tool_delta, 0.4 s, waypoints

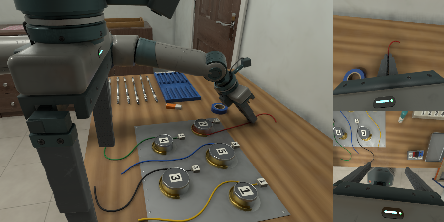R -86 208 204, 0 100 0, 8 0 -100, 128. L 301 410 663, 62 77 14, 37 -14 -92, 4. Camera 1228, 0 50 87, 100 -1 0

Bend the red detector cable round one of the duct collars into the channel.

R500500500 L500500501500501500517
